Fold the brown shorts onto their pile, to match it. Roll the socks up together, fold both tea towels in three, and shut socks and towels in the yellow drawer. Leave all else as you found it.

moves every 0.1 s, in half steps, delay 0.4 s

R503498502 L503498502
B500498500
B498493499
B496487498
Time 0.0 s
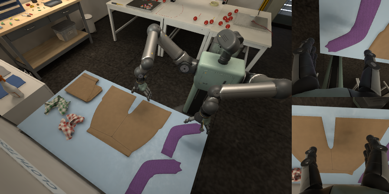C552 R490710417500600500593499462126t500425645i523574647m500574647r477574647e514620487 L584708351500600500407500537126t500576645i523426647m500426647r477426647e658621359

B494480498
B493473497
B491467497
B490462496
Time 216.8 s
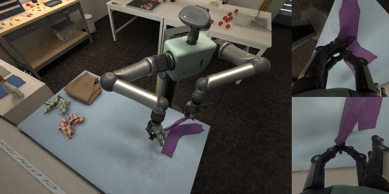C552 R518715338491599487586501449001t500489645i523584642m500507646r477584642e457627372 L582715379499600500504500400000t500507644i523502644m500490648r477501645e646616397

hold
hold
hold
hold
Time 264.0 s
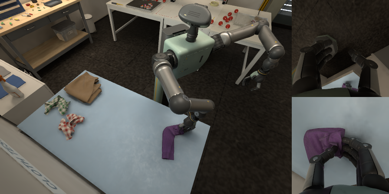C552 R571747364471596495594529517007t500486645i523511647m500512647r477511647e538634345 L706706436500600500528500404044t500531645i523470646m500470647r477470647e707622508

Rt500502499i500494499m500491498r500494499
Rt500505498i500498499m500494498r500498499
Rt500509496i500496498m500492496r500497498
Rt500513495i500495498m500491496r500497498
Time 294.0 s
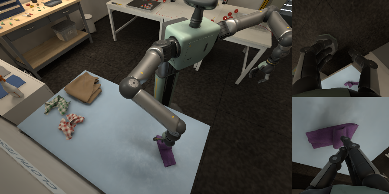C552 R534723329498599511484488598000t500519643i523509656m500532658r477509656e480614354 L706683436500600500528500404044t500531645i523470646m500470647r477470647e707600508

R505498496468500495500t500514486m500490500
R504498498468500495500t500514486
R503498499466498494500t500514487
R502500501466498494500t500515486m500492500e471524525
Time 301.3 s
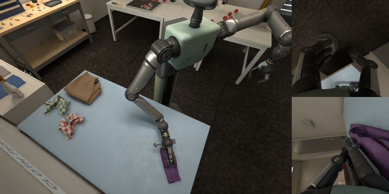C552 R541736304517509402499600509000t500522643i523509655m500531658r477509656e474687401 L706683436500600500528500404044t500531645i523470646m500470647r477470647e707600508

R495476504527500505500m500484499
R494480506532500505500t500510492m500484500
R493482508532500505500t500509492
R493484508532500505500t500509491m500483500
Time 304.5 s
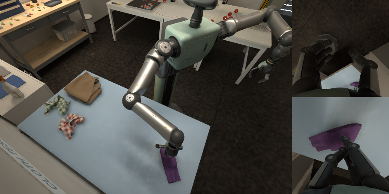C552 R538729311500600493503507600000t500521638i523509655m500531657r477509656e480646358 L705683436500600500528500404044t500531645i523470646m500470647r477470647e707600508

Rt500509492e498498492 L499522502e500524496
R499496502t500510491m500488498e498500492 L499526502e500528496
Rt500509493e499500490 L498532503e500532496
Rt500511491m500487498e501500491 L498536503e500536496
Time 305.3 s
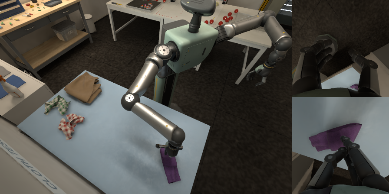C552 R538729311500600493503507600000t500522638i523509655m500530656r477509656e479645356 L705693436500600500528500404044t500531645i523470646m500470647r477470647e707609508

Rt500509491m500486499e502502497 L499530502e500530496
R499500502t500508492m500487499e502502497 L499524502e500524496
Rt500510492e504504498 L498518503e500516496
R499500502t500509493m500487498e504502498 L498510503e500508496
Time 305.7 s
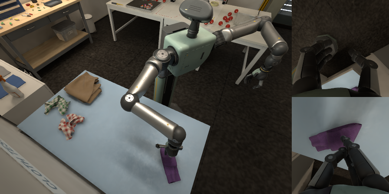C552 R538729311500600492503508600000t500522638i523509655m500531657r477509656e478645355 L705701436500600500528500404044t500531645i523470646m500470647r477470647e707618508

Rt500510492 L499504502e499500497
Rt500509493m500487498 Le499496495
Rt500510491m500488499
Rt500509493
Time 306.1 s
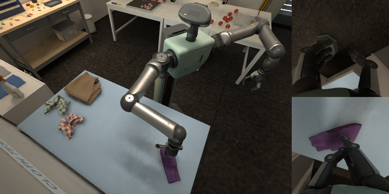C552 R538729311500600493503507600000t500522638i523509655m500530657r477509656e478646355 L705706436500600500528500404044t500531645i523470646m500470647r477470647e707622508

Rt500510491m500484498
Rt500503496i500501500m500488500r500501500
Rt500495501i500512501m500499501r500512501
Rt500463515i500534501m500521499r500533501
Rt500431516i500553495m500536493r500553495
Rt500411505i500551491m500544488r500551491
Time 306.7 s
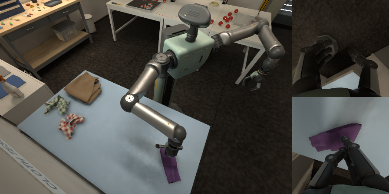C552 R538729311500600493503507600000t500521638i523509655m500531657r477509655e478646355 L706706436500600500528500404044t500531645i523470646m500470647r477470647e707622508

Rt500426494i500533492m500531490r500534492
Ri500520493r500520493
Rt500477492m500506498
Rt500491496m500500499
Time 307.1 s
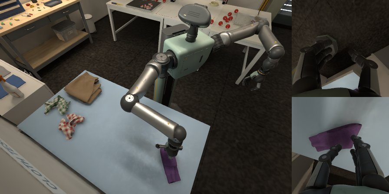C552 R538729311500600493503507600074t500468655i523554654m500561653r477554654e478646355 L705706436500600500528500404044t500531645i523470646m500470647r477470647e707622508

R499500502t500497499m500500499
R499506502500498500500m500500499
R498516503500496500500t500501500m500499500e505494496
R498524503500494500500e504488498
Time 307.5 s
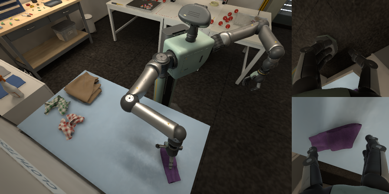C552 R538729311500600493503507600126t500423645i523573647m500577647r477573647e478646355 L705706436500600500528500404044t500531645i523470646m500470647r477470647e707622508

R498530503501494498500e506492494
R498532503503494499500e509498493
R499532502502494501500
R501532503500494500500t500501500m500499500
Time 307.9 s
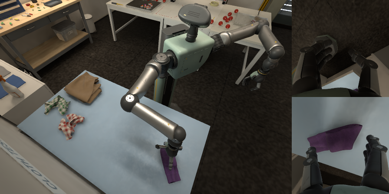C552 R538733311500600493500507600126t500424645i523574647m500576646r477574647e478645354 L705706436500600500528500404044t500531645i523470646m500470647r477470647e707622508

R499532502
R499532502
R499530502
R499524502
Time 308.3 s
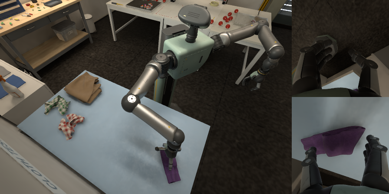C552 R538740312500600494495506600126t500424645i523574647m500575647r477574647e480646354 L706706436500600500528500404044t500531645i523470646m500470647r477470647e707622508

R499516502
hold
R498500503500498500500
hold
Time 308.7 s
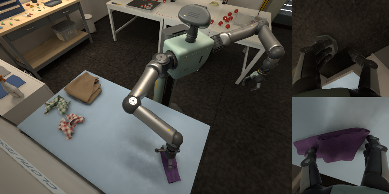C552 R538747312500600494495506600126t500425645i523574647m500574647r477574647e481648353 L705706436500600500528500404044t500531645i523470646m500470647r477470647e707622508

hold
hold
Rt500502500i500498500m500498500r500498500
Rt500505500i500494500m500494500r500495500
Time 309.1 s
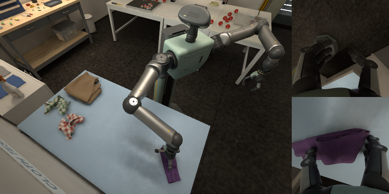C552 R538748312500600494494506600126t500425645i523574647m500574647r477574647e481649353 L705706436500600500528500404044t500531645i523470646m500470647r477470647e707622508

Rt500508500i500491500m500491500r500492500
Rt500510500i500490500m500490500r500490500
Rt500510500i500490500m500490500r500490500
R499500502498500499500t500508499i500490499m500490499r500490499
Rt500507499i500489499m500489499r500490499
Rt500506500i500489500m500489500r500490500
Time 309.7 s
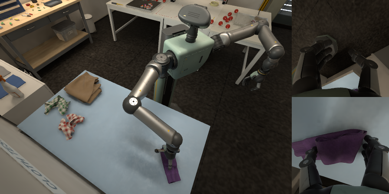C552 R538748312500600494494506600114t500433645i523565647m500565647r477565647e481649353 L705706436500600500528500404044t500531645i523470646m500470647r477470647e707622508

Rt500506500i500489500m500489500r500490500
Rt500508500i500489500m500489500r500489500
R499498502t500509500i500495500m500495500r500495500
R499498502498500499500t500510500i500495500m500495500r500495500
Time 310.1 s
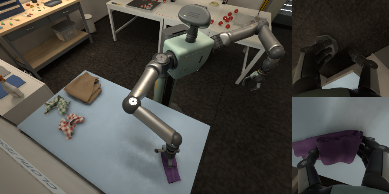C552 R538748312501600494494506600093t500441645i523552646m500552646r477553646e480649354 L705706436500600500528500404044t500531645i523470646m500470647r477470647e707622508

Rt500510500r500496500
Rt500499500i500499500m500499500r500499500
R501498503497500501500t500502500i500496500m500496500r500496500
Rt500506500i500493500m500493500r500494500
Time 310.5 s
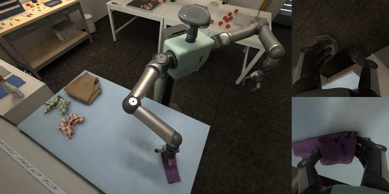C552 R538748312501600493494507600076t500449645i523544646m500543646r477544647e480649354 L706706436500600500528500404044t500531645i523470646m500470647r477470647e707622508

Rt500510500i500492500m500493500r500493500
Rt500510499i500493499m500493499r500494499
R498500503t500508499i500494499m500494499r500494499
R498500503498500499500i500494500m500494500r500494500
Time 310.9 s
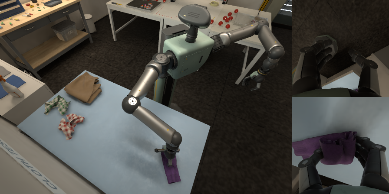C552 R538748312500600492494508599068t500453645i523540646m500539647r477540647e480649354 L705706436500600500528500404044t500531645i523470646m500470647r477470647e707622508

R500498504m500495500
R499498506t500501500i500496500r500496500
R498498508497500501500i500497500m500497500
R499498509r500498500
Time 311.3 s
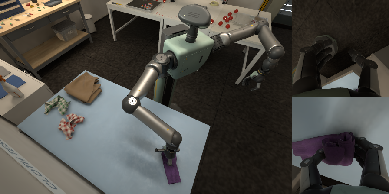C552 R538748312501600491494509599051t500462645i523532646m500532646r477532646e479649354 L706706436500600500528500404044t500531645i523470646m500470647r477470647e707622508

hold
hold
hold
R498500499t500503500i500498500m500498500r500498500
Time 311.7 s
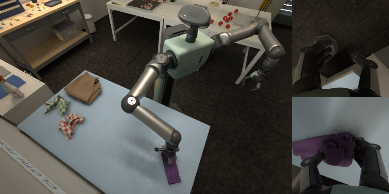C552 R538748313501599490494510599047t500463645i523528646m500528646r477529646e478649355 L705706436500600500528500404044t500531645i523470646m500470647r477470647e707622508

R498502496t500507500i500496500m500496500r500496500
R499502495t500509499i500495500m500495500r500495500
R500502496t500509498i500495499m500494499r500495499
R500502496t500508498i500494499m500494499r500495499
R500500496t500507499i500494499m500494499r500495499
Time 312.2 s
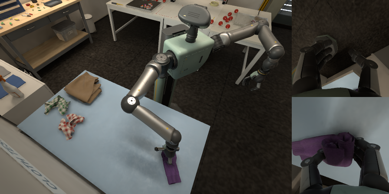C552 R538748313501600490494510599044t500465645i523527646m500526646r477527646e479649355 L705706436500600500528500404044t500531645i523470646m500470647r477470647e707622508

R500498496r500495500
R500498496t500505500i500496500m500496500r500496500
R499498495i500496500m500496500r500496500
R499498495t500504500i500496500m500495500r500496500
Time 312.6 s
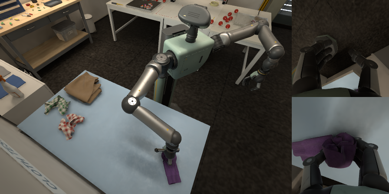C552 R538749311501600490494510599029t500473643i523521645m500520645r477521645e479649354 L705706436500600500528500404044t500531645i523470646m500470647r477470647e707622508

R499498495t500504500i500496500r500496500
Rt500505499m500495499
R499500497t500505499i500496499m500495499r500496499
Rt500505499i500496499m500495499
